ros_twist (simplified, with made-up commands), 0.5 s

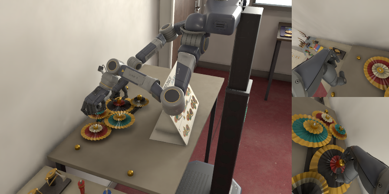R 522 111 849, -1 0 -100, 61 79 -1, 19, tips 16 23 106, 17 71 108, 6 44 69, -10 42 59, -22 41 53. L 444 481 1004, -1 0 -100, -54 -84 0, 19, tips 16 -23 107, 17 -71 108, 6 -43 74, -10 -40 66, -21 -39 59. Base. Camera -201 1402 1735, 34 -79 -50, -92 -40 0

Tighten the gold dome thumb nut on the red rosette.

right_twist: {linear: {x: 0.003, y: 0.001, z: 0.000}, angular: {x: 0.00, y: 0.00, z: 0.99}}
right_gripper: {position: 0.019}
right_thumb: {thumb_x: 0.002, thumb_y: 0.000, thumb_z: 0.000}
right_index: {index_x: 0.000, index_y: 0.000, index_z: 0.000}
right_middle: {middle_x: 0.000, middle_y: 0.000, middle_z: 0.006}
right_ring: {ring_x: 0.000, ring_y: -0.003, ring_z: 0.009}
right_little: {little_x: 0.001, little_y: 0.000, little_z: 0.006}
left_twist: {linear: {x: 0.000, y: 0.001, z: 0.000}, angular: {x: 0.00, y: 0.00, z: 0.00}}
left_gripper: {position: 0.019}
left_thumb: {thumb_x: 0.000, thumb_y: 0.000, thumb_z: 0.000}
left_index: {index_x: 0.000, index_y: 0.000, index_z: 0.000}
left_middle: {middle_x: 0.000, middle_y: 0.000, middle_z: 0.000}
left_ring: {ring_x: 0.000, ring_y: 0.000, ring_z: 0.000}
left_little: {little_x: 0.000, little_y: 0.000, little_z: 0.000}
cmd_vel: {linear: {x: 0.000, y: 0.000}, angular: {z: 0.000}}
